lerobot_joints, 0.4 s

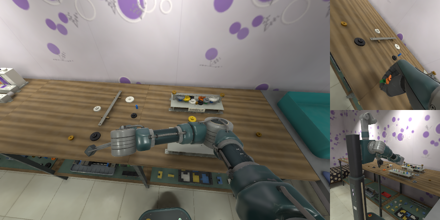R joints 60 11 -84 116 26 -97 79, 408 140 68, 0 1 -100, 97 26 0, 1, tips 15 36 124, 16 59 125, 6 45 63, -10 43 56, -22 41 51. Torso joints 672. Base. Camera 131 -12 592, 67 -5 -74, -7 -100 0
{"j1.pos": 59.8, "j2.pos": 11.0, "j3.pos": -84.4, "j4.pos": 116.5, "j5.pos": 25.6, "j6.pos": -97.1, "j7.pos": 79.5, "grip.pos": 1, "thumb_x.pos": 15.4, "thumb_y.pos": 36.0, "thumb_z.pos": 124.1, "index_x.pos": 15.7, "index_y.pos": 59.3, "index_z.pos": 124.9, "middle_x.pos": 6.3, "middle_y.pos": 45.0, "middle_z.pos": 62.9, "ring_x.pos": -10.4, "ring_y.pos": 42.5, "ring_z.pos": 55.8, "little_x.pos": -22.0, "little_y.pos": 41.5, "little_z.pos": 51.2, "t1.pos": 672.4, "forward.pos": 0.0, "left.pos": 0.0, "turn_left.pos": 0.0}

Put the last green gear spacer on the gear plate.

{"j1.pos": 59.8, "j2.pos": 10.7, "j3.pos": -84.5, "j4.pos": 116.2, "j5.pos": 25.6, "j6.pos": -97.2, "j7.pos": 79.4, "grip.pos": 0, "thumb_x.pos": 15.3, "thumb_y.pos": 43.1, "thumb_z.pos": 121.8, "index_x.pos": 16.5, "index_y.pos": 52.1, "index_z.pos": 122.7, "middle_x.pos": 6.3, "middle_y.pos": 45.0, "middle_z.pos": 62.8, "ring_x.pos": -10.7, "ring_y.pos": 42.8, "ring_z.pos": 55.4, "little_x.pos": -21.6, "little_y.pos": 41.5, "little_z.pos": 51.2, "t1.pos": 672.4, "forward.pos": 19.7, "left.pos": 77.2, "turn_left.pos": -2.7}
